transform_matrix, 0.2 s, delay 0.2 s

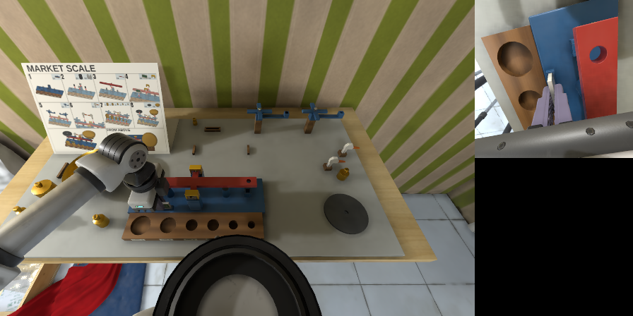R 489 214 64, 0 -1 -100, 100 1 0, 5. Base. Head 0 52. Camera 245 0 586, 61 0 -79, 0 -100 0
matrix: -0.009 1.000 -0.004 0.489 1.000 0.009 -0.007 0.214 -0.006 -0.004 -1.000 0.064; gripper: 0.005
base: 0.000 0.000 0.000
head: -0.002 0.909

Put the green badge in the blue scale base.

matrix: -0.009 1.000 -0.004 0.489 1.000 0.009 -0.007 0.214 -0.007 -0.004 -1.000 0.063; gripper: 0.018
head: -0.003 0.909
